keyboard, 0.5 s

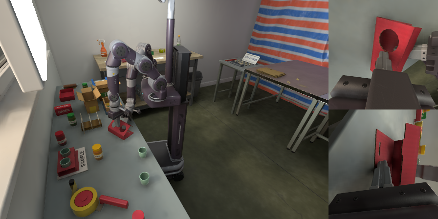R -270 759 950, -13 50 -85, -7 -86 -50, 0. L -299 702 911, 0 100 -1, 58 1 82, 0. Base. Camera 775, 1 53 85, 100 -2 0

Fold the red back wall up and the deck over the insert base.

R> d1 r8 w1 z5 L> a1 f2 s1
